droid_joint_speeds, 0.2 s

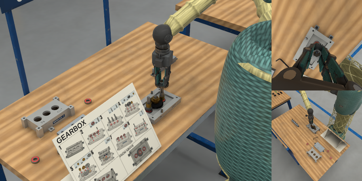R joints 116 59 45 126 87 64 -35, 573 -291 137, 0 0 -100, -99 -13 0, 25. Torso joints 811. Base. Camera -147 1079 1242, 43 -68 -60, -85 -52 -2

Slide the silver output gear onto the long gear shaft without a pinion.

[-0.10, -0.04, -0.04, -0.05, -0.09, -0.10, 0.11, 0.86, 0.000, 0.000, 0.000, 0.00]
